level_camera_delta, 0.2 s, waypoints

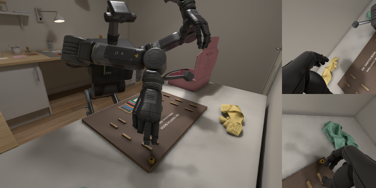R 43 291 339, 0 100 1, -19 1 -98, 23, tips 14 28 124, 24 65 125, 6 66 125, -10 40 66, -21 39 60. L 215 54 653, 0 100 0, -47 0 88, 96, tips 15 12 123, 21 -106 124, 4 -106 125, -13 -107 122, -28 -104 102. Camera 1121, 2 42 91, 100 -4 0

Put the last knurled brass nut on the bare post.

R502515463499502499500t499500500i500500500r500500500l500500499 L500500500
